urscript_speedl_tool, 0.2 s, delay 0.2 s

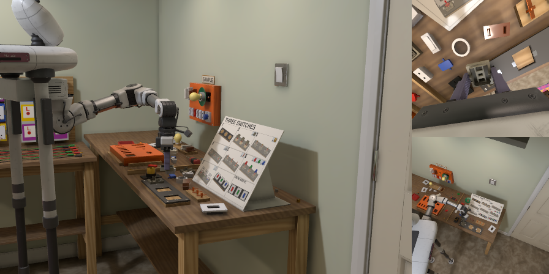R -149 417 1741, -1 100 0, 7 0 -100, 47. Base. Camera 1348, 0 17 99, 100 -1 0

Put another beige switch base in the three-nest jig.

speedl(in_tool([-0.053, 0.197, 0.029, 0.02, -0.02, -0.55]), a=5)
rq_move(168)
set_base([0.000, 0.000, 0.00])
